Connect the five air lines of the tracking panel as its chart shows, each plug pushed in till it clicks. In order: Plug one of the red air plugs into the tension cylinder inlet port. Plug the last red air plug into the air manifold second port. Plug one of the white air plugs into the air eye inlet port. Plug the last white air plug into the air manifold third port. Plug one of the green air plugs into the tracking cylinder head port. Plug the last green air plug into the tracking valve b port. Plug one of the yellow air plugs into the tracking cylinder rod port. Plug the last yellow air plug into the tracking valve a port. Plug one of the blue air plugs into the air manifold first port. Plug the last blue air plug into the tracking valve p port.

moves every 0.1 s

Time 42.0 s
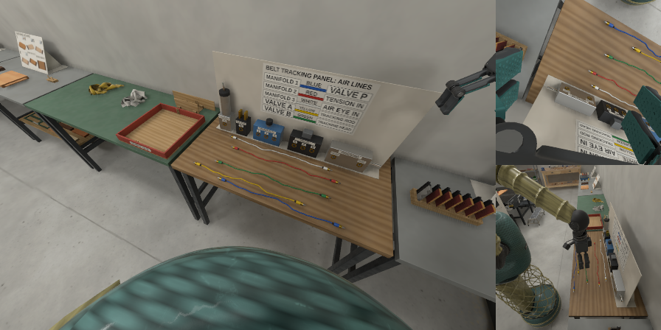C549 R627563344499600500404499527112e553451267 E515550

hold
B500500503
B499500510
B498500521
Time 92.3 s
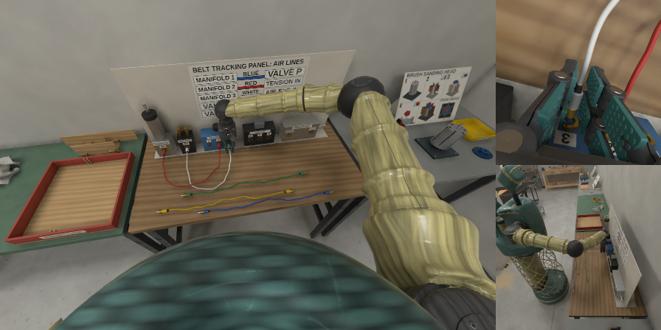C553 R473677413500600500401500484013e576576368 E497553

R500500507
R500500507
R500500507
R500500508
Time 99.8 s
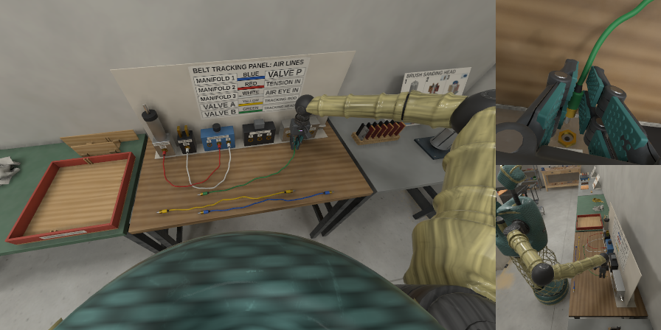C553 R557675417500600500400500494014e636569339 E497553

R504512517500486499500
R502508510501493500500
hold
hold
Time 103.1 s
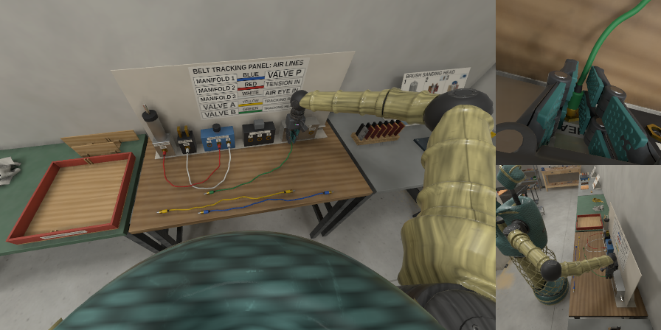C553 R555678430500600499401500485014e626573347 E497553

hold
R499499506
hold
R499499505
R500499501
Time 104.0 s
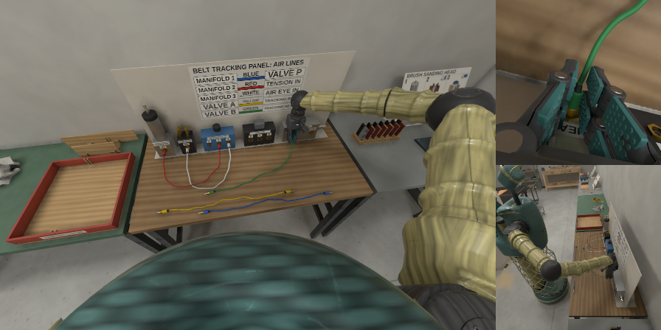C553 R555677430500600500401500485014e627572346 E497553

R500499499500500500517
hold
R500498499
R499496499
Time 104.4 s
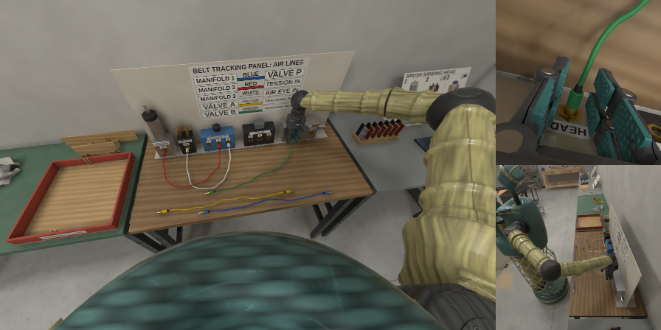C553 R555677430500600500401500485031e627572346 E497553

R500490491500497500500
R499483481500493500500e514493490
R490481471500488500500e513491490
R476484466500483500505e506489495
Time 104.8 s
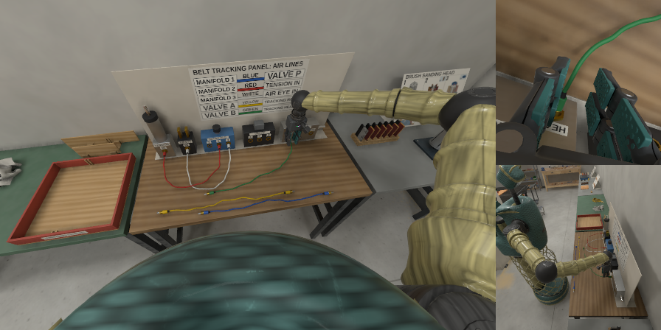C553 R552671421500600501404500472031e631568343 E497553

R464492466499481499500e497495502
R456497469499480500506e488496509
R453503469499480500500e484500512
R453502470500480500505e482500513
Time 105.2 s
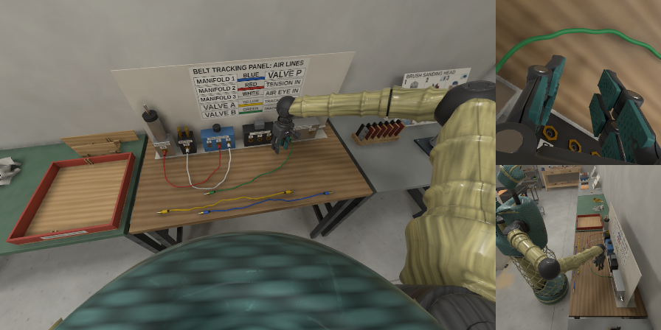C553 R534670407500600500417501445043e628567345 E497553

R454502470500480500500e478501515
R453501470499481500505e477501515
R454501470499481500500e476501515
R454502469499480500505e473501516
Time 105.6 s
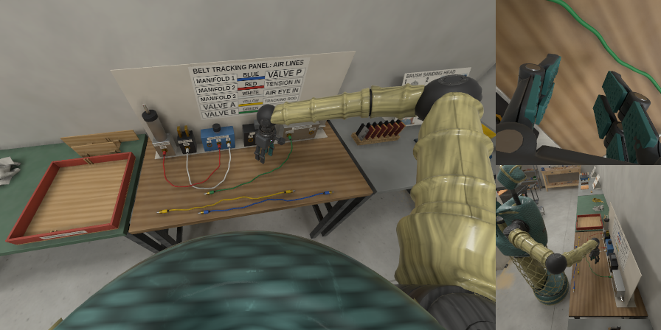C553 R514671394501600500436501423053e618567352 E497553

R454501470500480500500e471501516
R453502470500480500505e470501516
R453502470500480501500e466501516
R454501470500481501506e466501515
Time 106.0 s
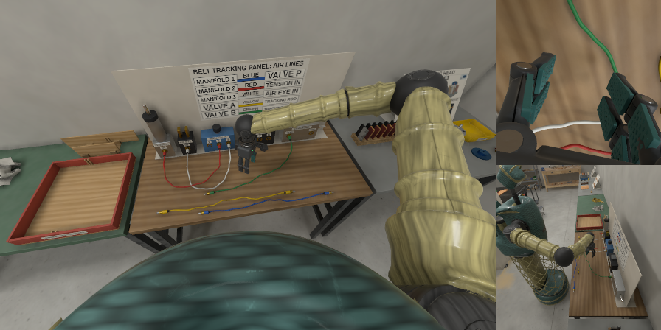C553 R494672381500600501462501407063e604567359 E497553

R454503469499481500500e463503515
R454501470499480500506e461504514
R454503470500480500500e460505513
R455505470500481500500e457506512
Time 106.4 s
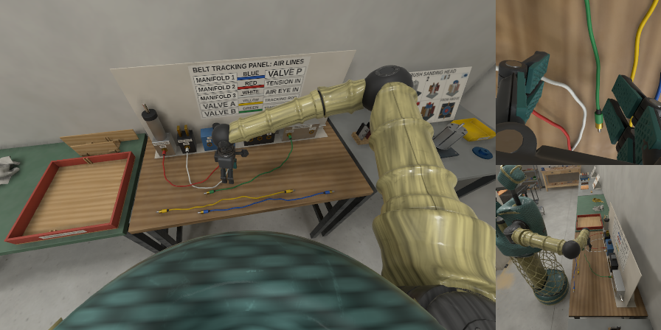C553 R474672368501600500491500400072e587568365 E497553

R457508472500483500500e457508511
R461514474500485500500e460511509
R469515479500489501500e467510505
R479513485500492501500e477510503
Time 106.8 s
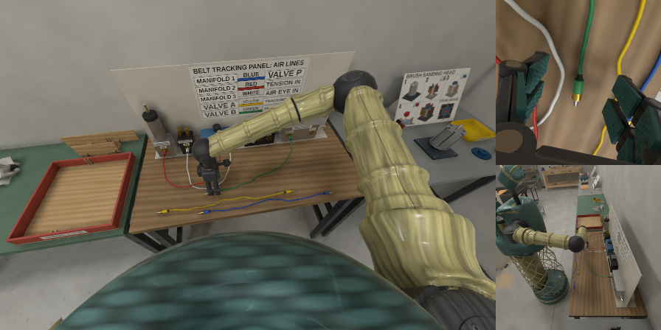C553 R459678357501600500512500401072e570573369 E497553

R489506493
R497502498
hold
hold
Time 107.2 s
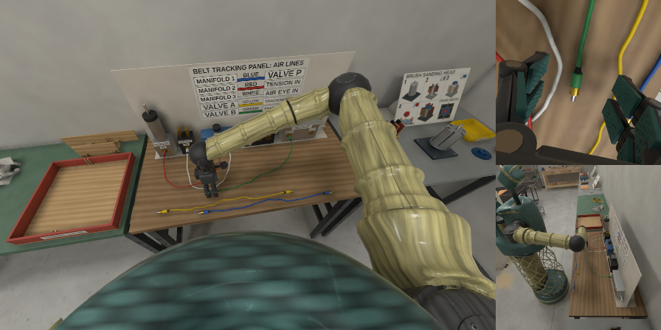C553 R457680357500600500514500401072e566574370 E497553

R502509499500494500460
R505519499500489500460
R504523499499491500460e501515499
R502522499500495500474e499517499
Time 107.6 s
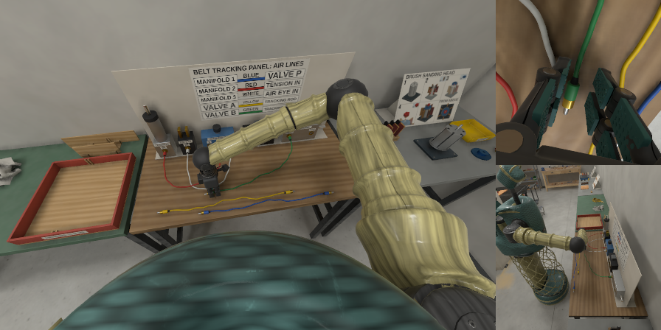C553 R459689356500600499525499403025e567579370 E497553

R501515500e499508500
Re500504500
hold
hold
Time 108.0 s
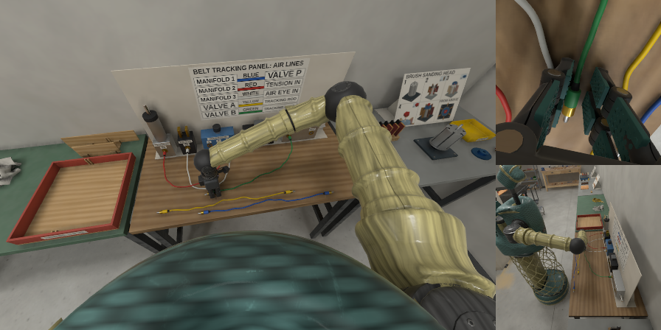C553 R459690356500600500526500403023e566580370 E497553

hold
R499502500500500500478
hold
hold
hold
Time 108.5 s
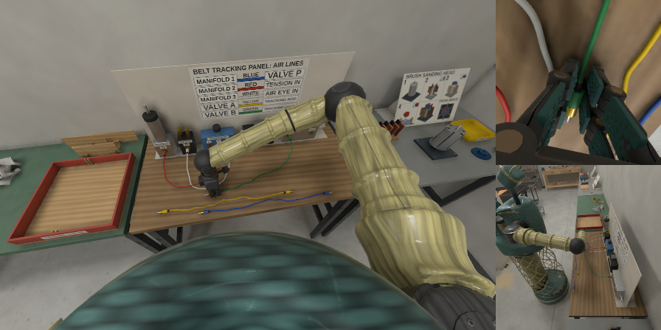C553 R459690356500600500526500403014e566580370 E497553

hold
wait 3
R505490504500505500500
R511477509500510500500
R519466515500515500500e526479497
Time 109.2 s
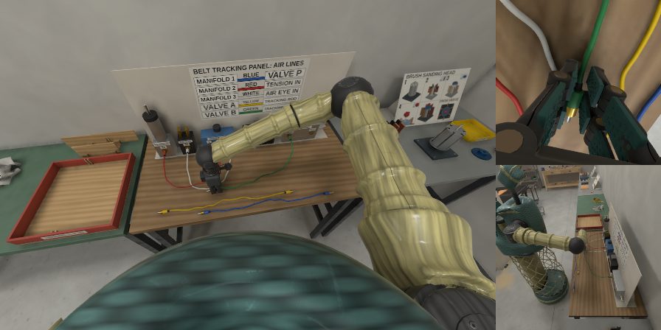C553 R462684359500600500516500401014e570577369 E497553

R526463520500519500500e535480495
R533472526500523500500e539484492
R537483530499526500500e539489491
R540493532499527500500e538495489
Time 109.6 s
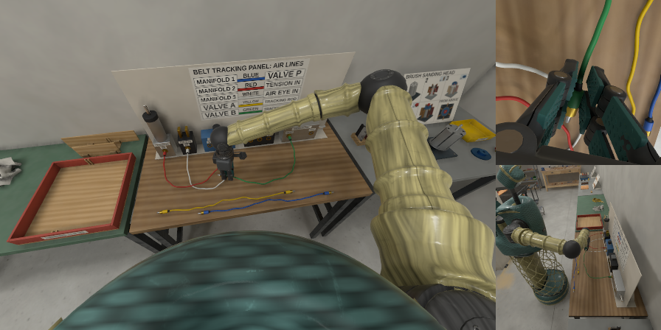C553 R474674368500600500486500401014e586571366 E497553

R540497533500527500500e535496489
R541501532500526499500e535502488
R540497533500526499500e532497488
R541501531500527499500e529499488
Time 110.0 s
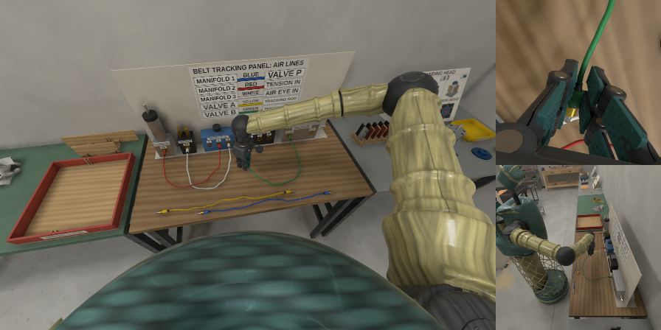C553 R494673384500600499444499417014e601570361 E497553

R540498533501527500500e529500487
R540500532501526500500e527501487
R541499532500526500500e524500488
R541499532500526500500e522500488
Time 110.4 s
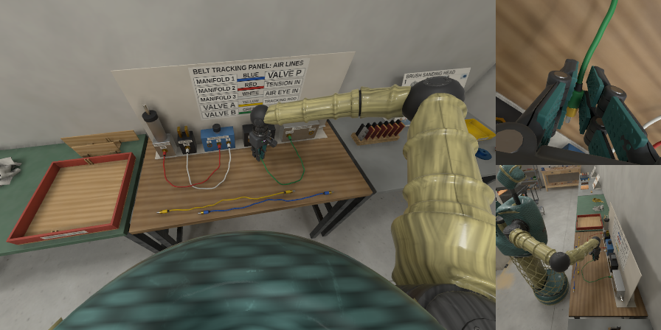C553 R512673398499600499416499446014e613570355 E497553

R539500532500526500500e518501490
R536505533500525499500e514506492
R531506534501522499500
R521514527501516499500
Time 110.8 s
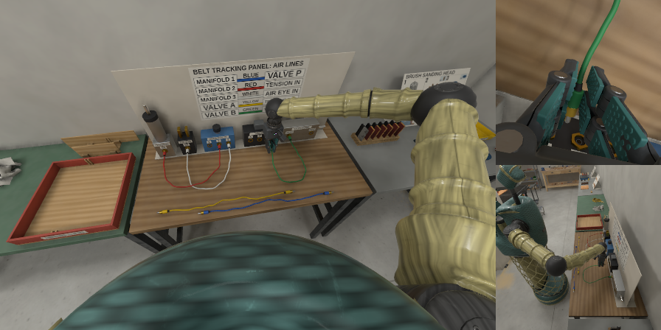C553 R527675413500600499402500479014e619571351 E497553

R511513522501510500500
R503510511
R500503503
hold
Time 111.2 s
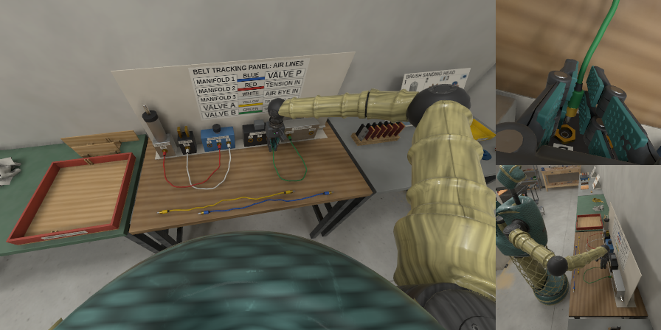C553 R529679417500600500401500484014e618573352 E497553

hold
hold
hold
R499500501
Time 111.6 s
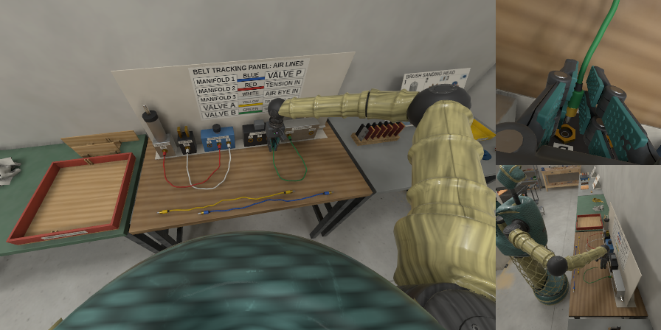C553 R528679417500600500401500484014e618573352 E497553

R498500503
R498500505
R497500506e498504503
R497500505
